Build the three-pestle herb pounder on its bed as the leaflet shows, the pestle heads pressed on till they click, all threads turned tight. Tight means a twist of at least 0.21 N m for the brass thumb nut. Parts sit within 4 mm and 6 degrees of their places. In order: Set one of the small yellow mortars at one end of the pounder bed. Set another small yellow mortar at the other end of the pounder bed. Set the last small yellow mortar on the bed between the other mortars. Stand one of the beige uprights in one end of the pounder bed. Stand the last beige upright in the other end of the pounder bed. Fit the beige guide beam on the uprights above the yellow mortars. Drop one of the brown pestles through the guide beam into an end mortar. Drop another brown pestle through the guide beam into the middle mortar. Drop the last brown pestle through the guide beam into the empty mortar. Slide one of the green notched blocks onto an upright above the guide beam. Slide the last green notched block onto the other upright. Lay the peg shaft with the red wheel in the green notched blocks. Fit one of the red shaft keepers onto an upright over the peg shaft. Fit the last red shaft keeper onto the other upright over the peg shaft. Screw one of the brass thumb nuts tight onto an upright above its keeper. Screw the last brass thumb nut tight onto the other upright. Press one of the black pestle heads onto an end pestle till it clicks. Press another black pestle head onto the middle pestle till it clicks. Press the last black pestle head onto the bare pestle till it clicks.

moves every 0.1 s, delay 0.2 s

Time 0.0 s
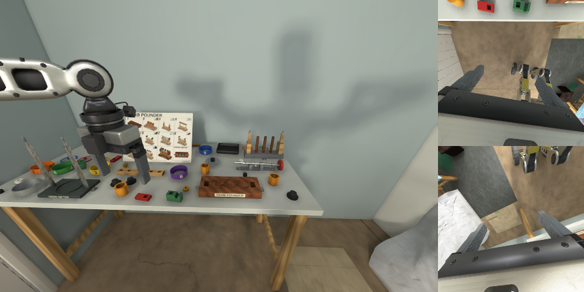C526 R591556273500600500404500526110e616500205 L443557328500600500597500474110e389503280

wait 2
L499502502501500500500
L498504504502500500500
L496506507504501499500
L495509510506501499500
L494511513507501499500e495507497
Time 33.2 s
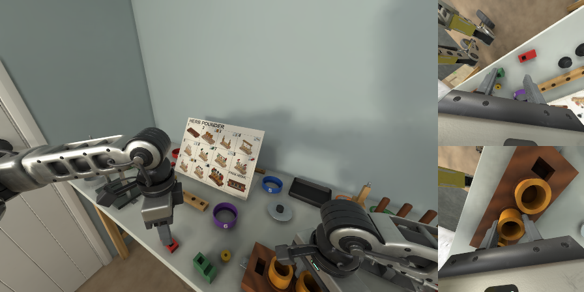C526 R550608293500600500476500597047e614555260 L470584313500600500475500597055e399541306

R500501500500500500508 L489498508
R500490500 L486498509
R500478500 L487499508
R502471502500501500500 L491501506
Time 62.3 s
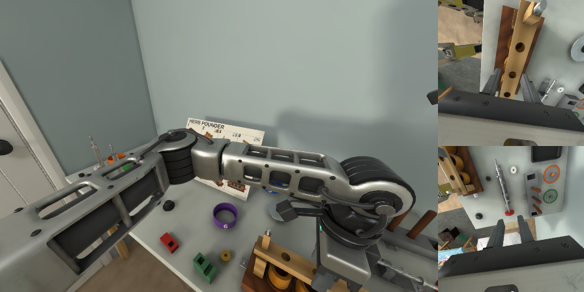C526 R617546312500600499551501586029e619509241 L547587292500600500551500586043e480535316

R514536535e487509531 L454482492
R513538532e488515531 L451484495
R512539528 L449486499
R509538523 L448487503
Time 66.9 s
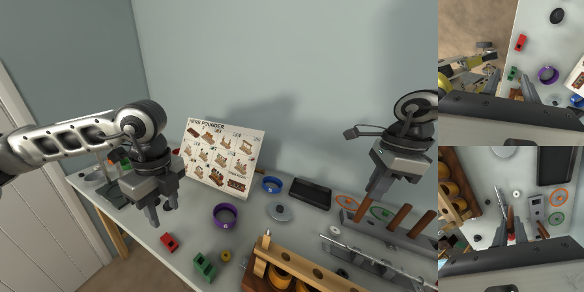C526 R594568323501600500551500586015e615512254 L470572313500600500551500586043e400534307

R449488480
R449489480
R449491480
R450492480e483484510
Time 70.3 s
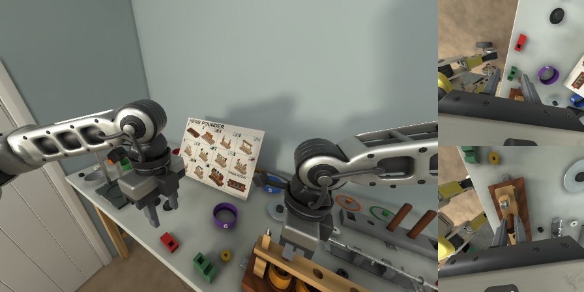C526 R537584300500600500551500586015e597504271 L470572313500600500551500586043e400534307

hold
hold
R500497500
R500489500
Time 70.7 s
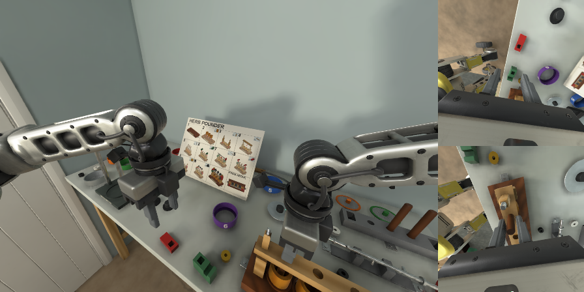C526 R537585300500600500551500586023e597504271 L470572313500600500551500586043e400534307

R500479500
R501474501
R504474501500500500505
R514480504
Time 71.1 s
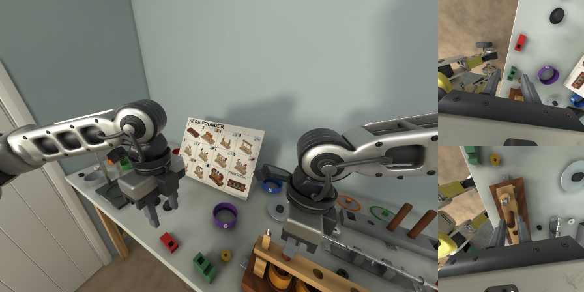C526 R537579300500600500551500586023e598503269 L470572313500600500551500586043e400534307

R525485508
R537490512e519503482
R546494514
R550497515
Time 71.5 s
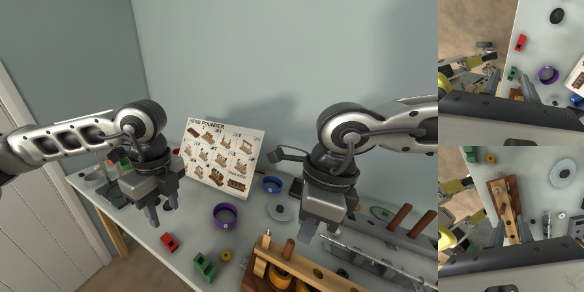C526 R544571303500600500551500586028e602501264 L470572313500600500551500586043e400534307

R552499516
R551500516
R551501516
R551502516e510509489
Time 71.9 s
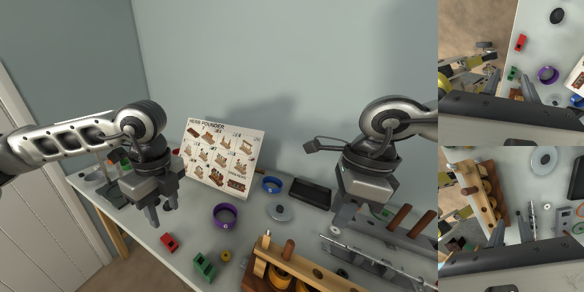C526 R566570309499600500551501586028e611506255 L470572313500600500551500586043e399534307

R552503516e508507490
R551503515
R551505515
R551506516
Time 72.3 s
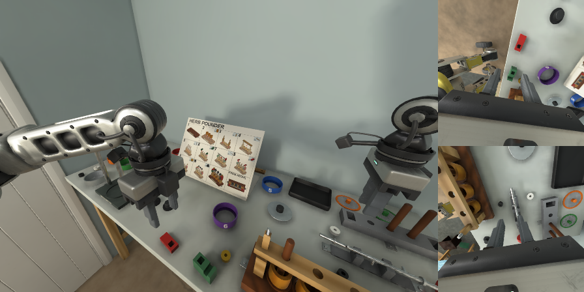C526 R588570316500600500551500586028e616510250 L470572313500600500551500586043e400534307

R551506516
R551507516
R550508516
R548509515
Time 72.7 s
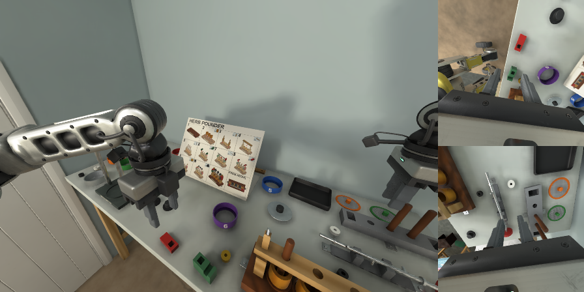C526 R611573323499600500551501586028e618515251 L470572313500600500551500586043e399534307

R544510515
R536511512
R527511510
R516509507
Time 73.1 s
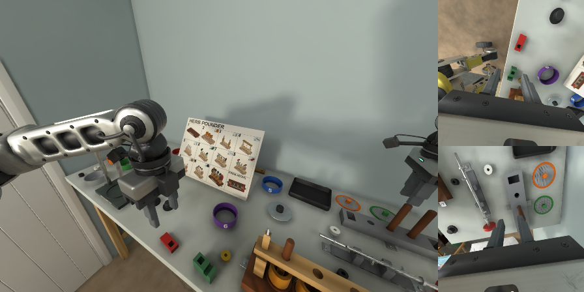C526 R631577329499600499552501586028e616520257 L470572313500600500551500586043e400534307

R508507504
R503504502
hold
R500500500
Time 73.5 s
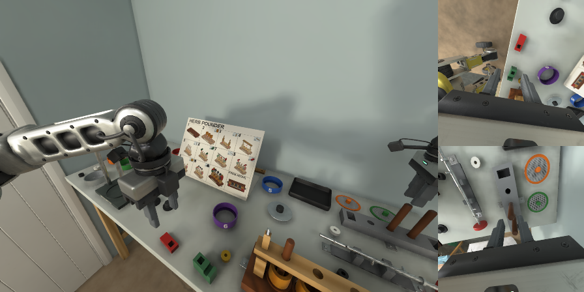C526 R637581331500600500551500586028e614524263 L470572313500600500551500586043e400534307

R500500500
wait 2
R500509500
R500517500
R500522500
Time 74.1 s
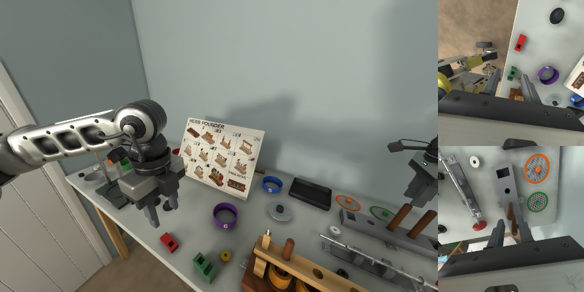C526 R637581331500600500551500586028e614524263 L470572313500600500551500586043e400534307

R500522500
R500517499e501505500
R500511500e499500500
R500506500
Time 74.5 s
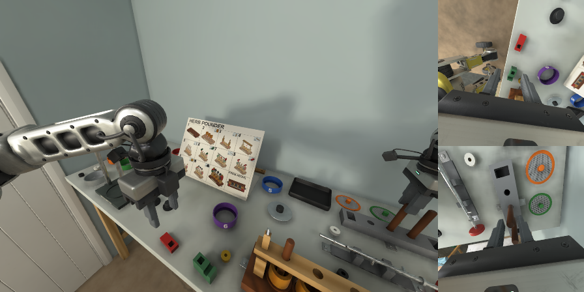C526 R637589331500600500551500586028e614528263 L470572313500600500551500586043e400534307

R500503500500500500472
R500503500
hold
R500502500
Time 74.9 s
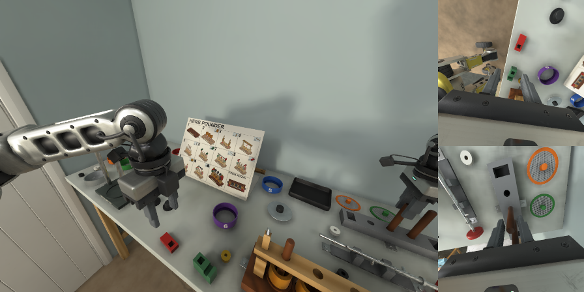C526 R637593331500600500551500586017e614528263 L470572313500600500551500586043e400534307

hold
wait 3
R500491500
R500480500
R498472499
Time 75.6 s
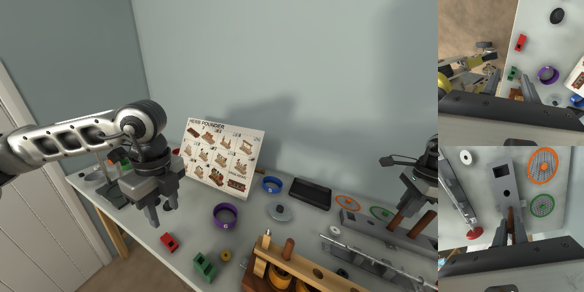C526 R637593331500600500551500586015e614528263 L470572313500600500551500586043e400534307

R493472497
R482474492
R471476487
R461478483
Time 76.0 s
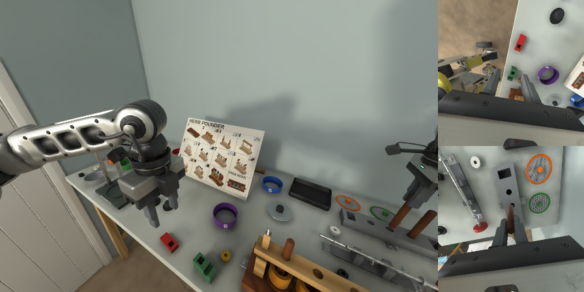C526 R635581330500600500551500586015e614523261 L470572313500600500551500586043e400534307

R455480480
R453482479
R452483479
R451485479
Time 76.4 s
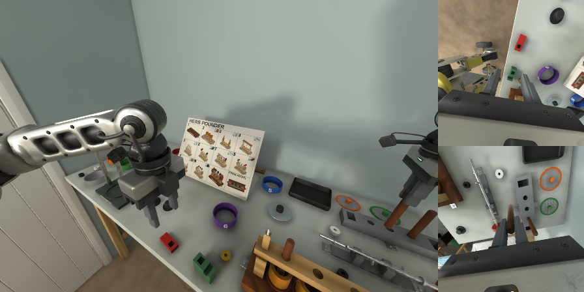C526 R618572322501600500551499586015e618517251 L470572313500600500551500586043e400534307

R451486479e499488490
R451487479e497486493
R450488479
R450489479
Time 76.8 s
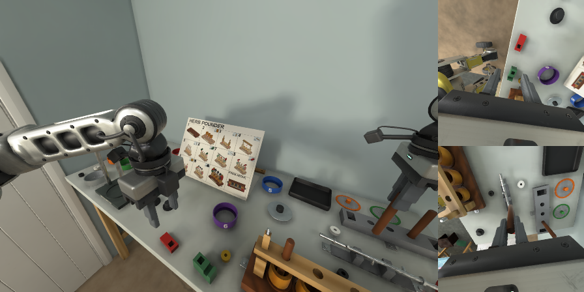C526 R597565313501600500551499586015e619512245 L470572313500600500551500586043e400533307

R450490479
R450490479
R451491479
R452494479e486482509
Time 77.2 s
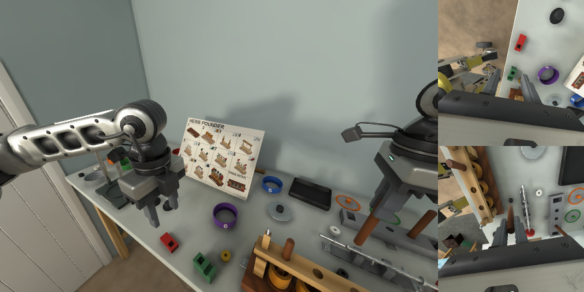C526 R576561304501600500551500586015e617507244 L470572313500600500551500586043e400534307

R455497480e484482510
R462500484
R471503488
R483506493
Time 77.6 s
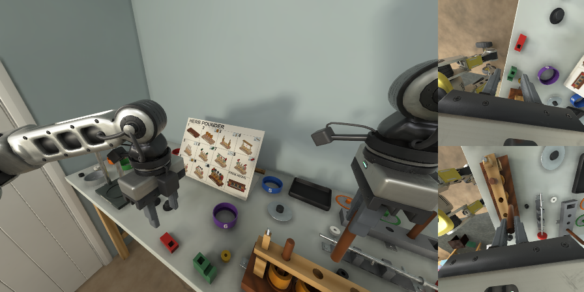C526 R556559295501600500551500586015e612500248 L470572313500600500551500586043e400534307

R492508497
hold
hold
R500500500
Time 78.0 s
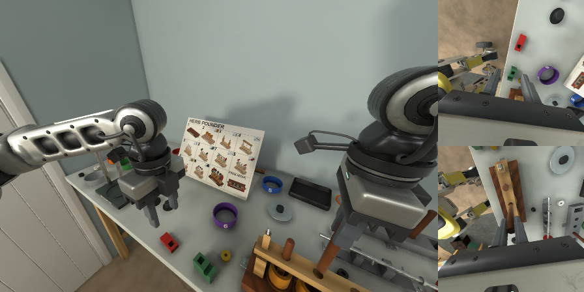C526 R549561293500600500551500586015e608498252 L470572313500600500551500586043e400534307

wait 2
R500505500
R500510500
R501511500
R501510500
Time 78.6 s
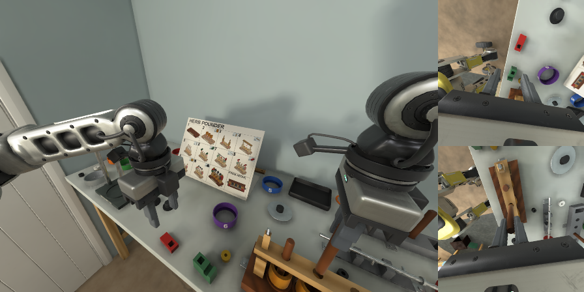C526 R549563293500600500551500586015e608498252 L470572313500600500551500586043e400534307

R500511500
R500513500
R500517500
R500521500e499504506
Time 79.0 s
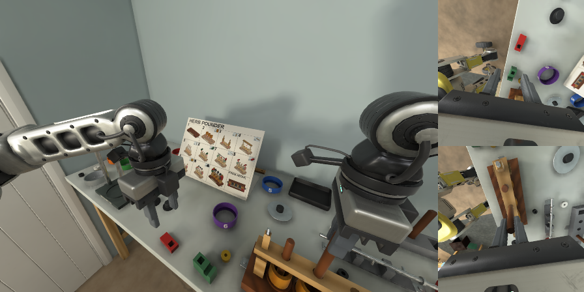C526 R550568293500600500551500586015e609500253 L470572313500600500551500586043e400534307

R500524500e499504507
R500525500
R500522500
R500517500501500500500
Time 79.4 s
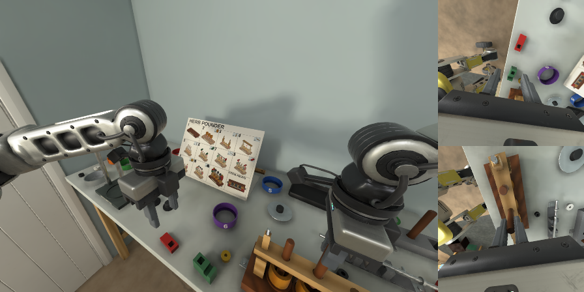C526 R550577293500600500551500586015e609502256 L470572313500600500551500586043e400534307

R500512500
R500509500
R500505500
R500502500
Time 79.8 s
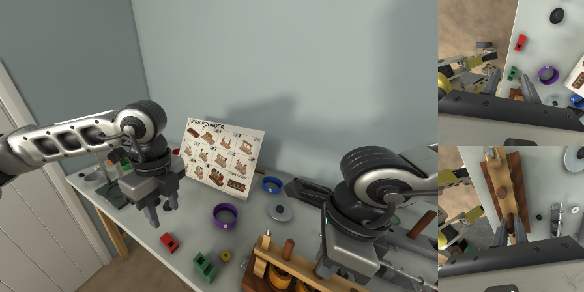C526 R550584293500600500551500586015e609505259 L470572313500600500551500586043e400534307

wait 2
R500502500500500500510
R500502500500500500508
R500501500
hold
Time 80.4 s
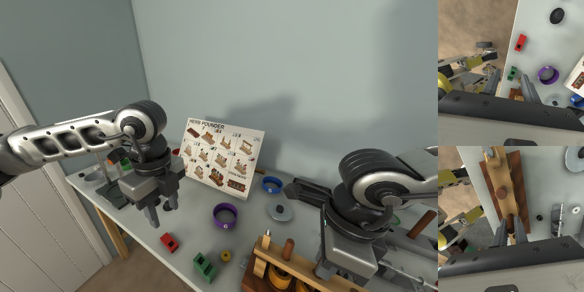C526 R550585293500600500551500586023e609506259 L470572313500600500551500586043e400534307

R500494500
R500484500
R501476500
R501474501
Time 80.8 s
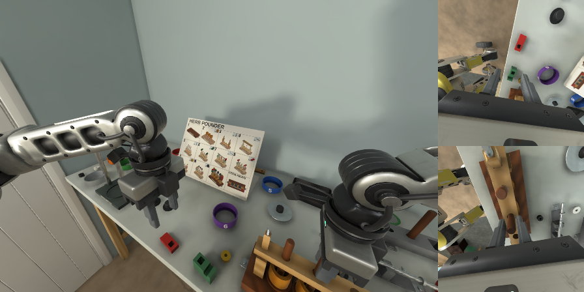C526 R550584292500600500551500586023e609506259 L470572313500600500551500586043e399534307

R507477503499500499505
R518482506
R530488510499500499500e510502483
R541492514499500498500
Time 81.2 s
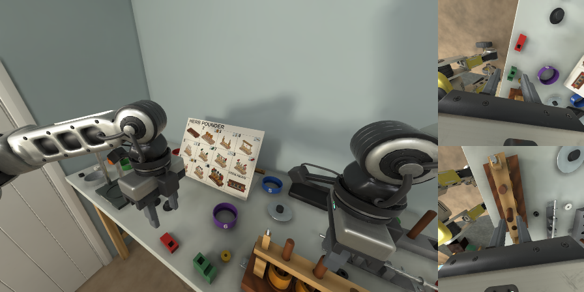C526 R551574293501600500551500586023e610503255 L470572313500600500551500586043e400534307

R547494515498500497500
R550497516498500496500
R551499517498500496500
R551501517498500496500e506506494
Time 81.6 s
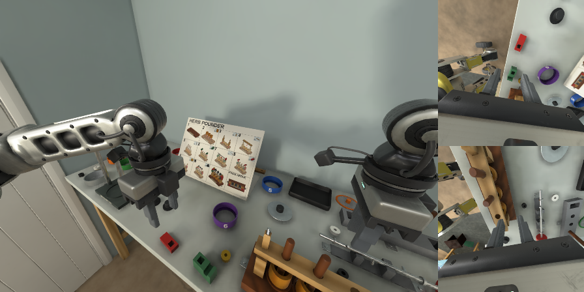C526 R567569298503600498551500586028e615505248 L470572313500600500551500586043e400534307

R551502516498500496500
R550502516498500495500
R550503517498500495500
R550504517498500496500
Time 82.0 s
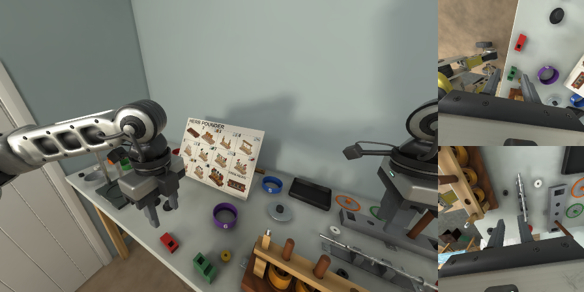C526 R589570305508600495551500586028e618509245 L470572313500600500551500586043e400534307

R550504517498500496500
R550505517498500496500
R550506517498500495500
R550507517498499495500
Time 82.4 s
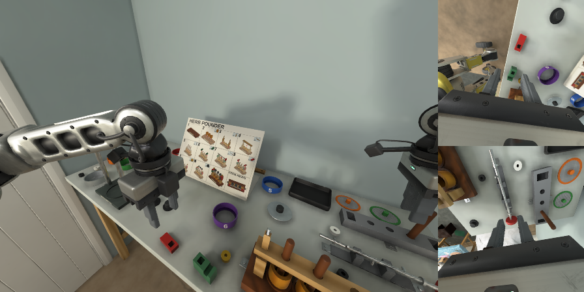C526 R611571312514599491551500586028e619512247 L470572313500600500551500586043e399534307

R548508517499499496500
R546510516499500497500
R539511514499500497500
R531511512
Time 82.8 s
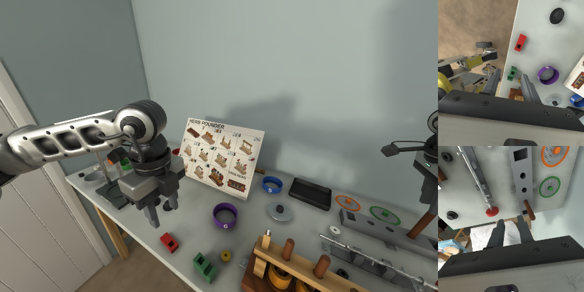C526 R633574319519597488551500586028e617516254 L470572313500600500551500586043e400534307

R521510509
R511509505500500499500
R505506503
hold
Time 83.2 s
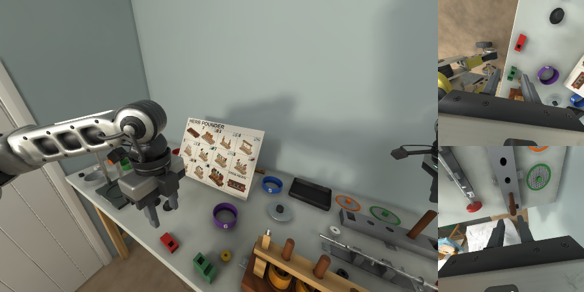C526 R647579324521597487551500586028e613521262 L470572313500600500551500586043e400534307

hold
hold
hold
hold
R500509500
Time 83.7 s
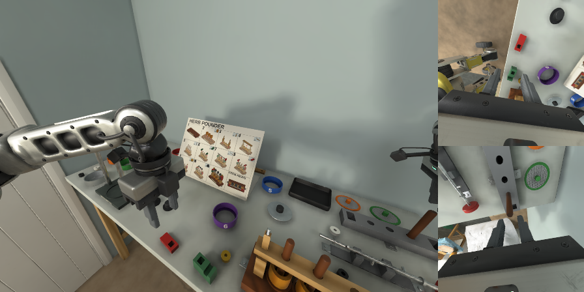C526 R648580325522597487551500586028e612522264 L470572313500600500551500586043e400534307

R500518500
R500523500
R500521500
R500516500
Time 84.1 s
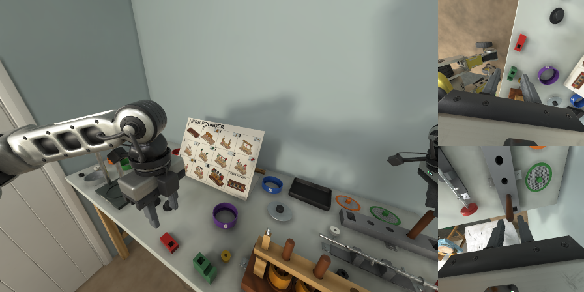C526 R648585325522597487551500586028e613524264 L470572313500600500551500586043e399534307

R500511500
R500507500
R500504500500500500472
R500502500
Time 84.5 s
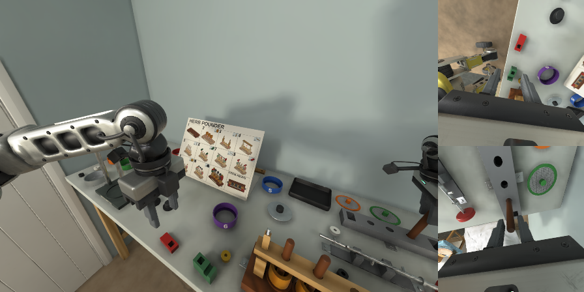C526 R648592324522597487551500586028e613527264 L470572313500600500551500586043e399534307

R500502500
hold
hold
R500491500
R499480500
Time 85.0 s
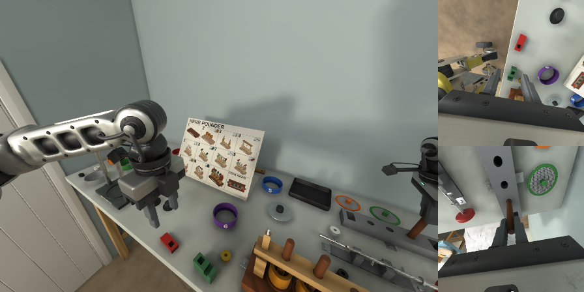C526 R648592325522597487551500586015e613528264 L470572313500600500551500586043e400534307

R498473499
R494472497
R484474492
R472476487
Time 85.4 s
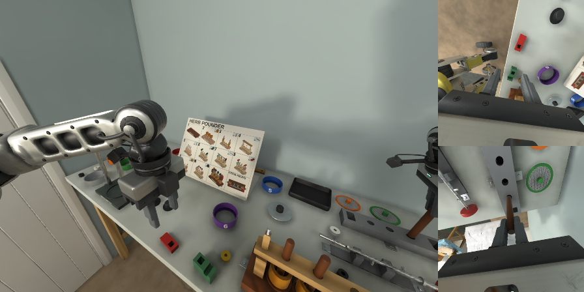C526 R647584324522597487551500586015e613525263 L470572313500600500551500586043e400534307

R463478482
R457480479
R454482478
R453483478
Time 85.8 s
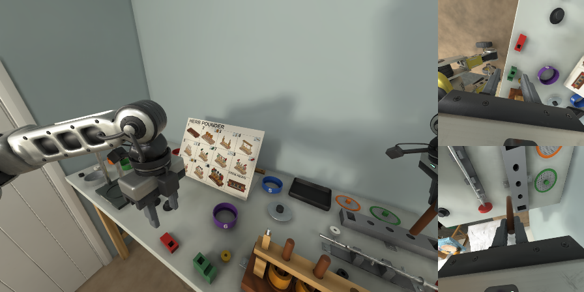C526 R634574318523597487551499586015e617517255 L470572313500600500551500586043e400534307

R453485477e502488485
R453486477
R452487477
R452488478
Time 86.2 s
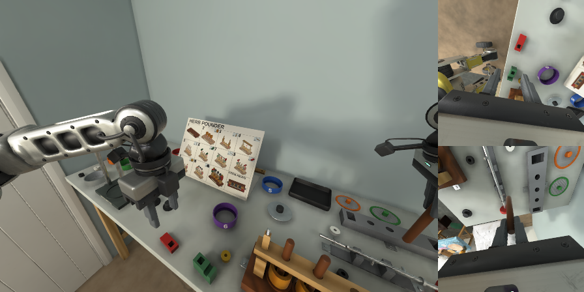C526 R614567309523597487551499586015e619512246 L470572313500600500551500586043e400534307

R451488478
R451489477e493486500
R451491477
R451492477
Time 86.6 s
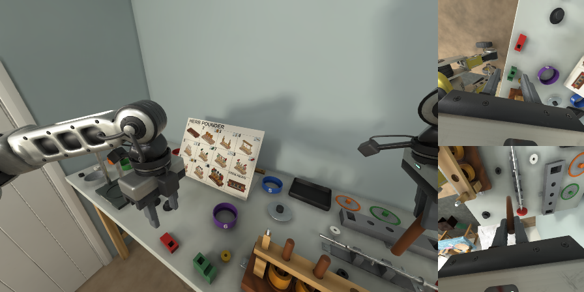C526 R594561299523597487551499586015e618508244 L470572313500600500551500586043e400534307

R453494478
R456497480
R463501483
R471504487e488489509
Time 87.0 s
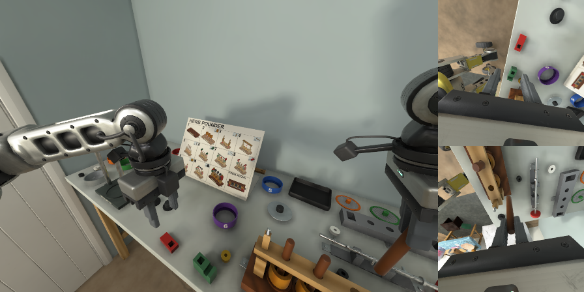C526 R574558289523596487551499586015e614502246 L470572313500600500551500586043e400534307

R483506493
R492507497
hold
R499502500
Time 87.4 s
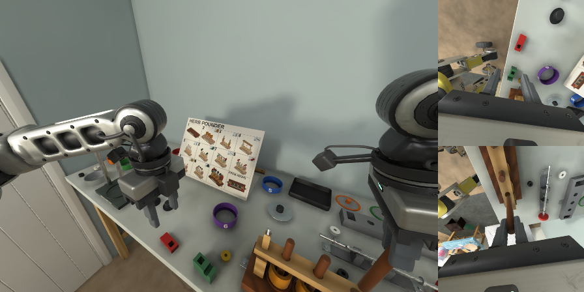C526 R564560285522597487551500586015e609498250 L470572313500600500551500586043e400534307

hold
hold
hold
R500505500
R500509500
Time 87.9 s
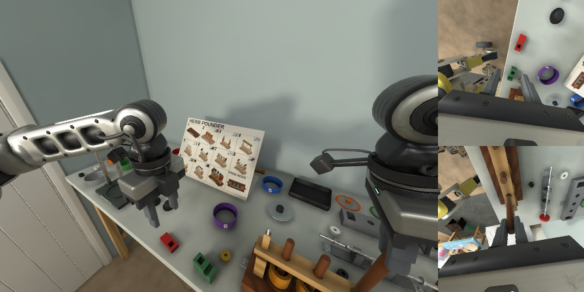C526 R563561284522597486551500586015e609498250 L470572313500600500551500586043e400534307

R500511500
R500511500
R500511500
R500513500
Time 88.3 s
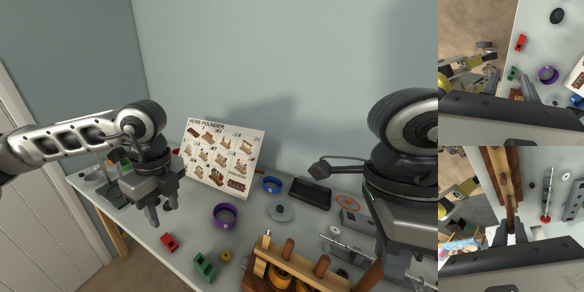C526 R563565284522597486551500586015e609499251 L470572313500600500551500586043e400534307

R500518500
R500521500
R500524500
R500524500e498506508
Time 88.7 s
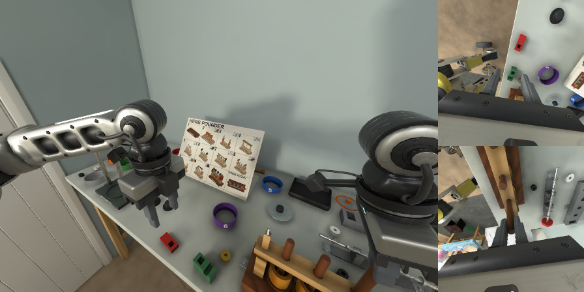C526 R563571284522597486551500586015e610502253 L470572313500600500551500586043e400534307

R500521500
R500517500
R500513500
R500509500
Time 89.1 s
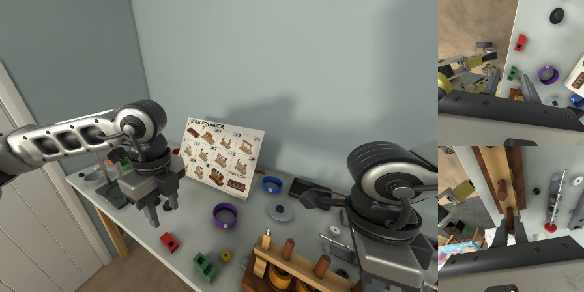C526 R563581284522597486551500586015e610504257 L470572313500600500551500586043e400534307

R500505500
hold
hold
R500502500500500500510
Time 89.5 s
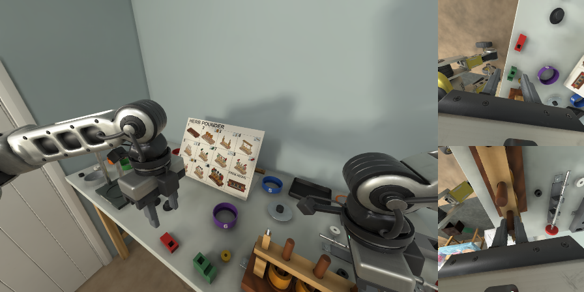C526 R563584285522597487551500586015e610506258 L470572313500600500551500586043e400534307

R500502500500500500508
hold
hold
R500497500
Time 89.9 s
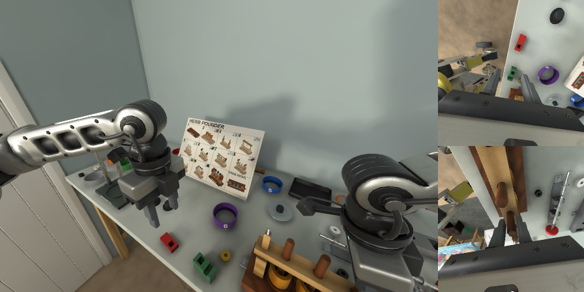C526 R563585284522597487551500586023e610506258 L470572313500600500551500586043e400534307

R500489500
R500481500
R500475501
R501473504501500502500
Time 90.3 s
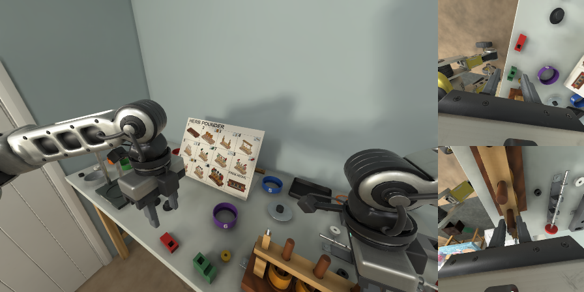C526 R563581284522597487551500586023e610506258 L470572313500600500551500586043e400534307

R505476513503500505500
R510482524504500507500
R513489534506500510500e509506490
R514495538507500511500
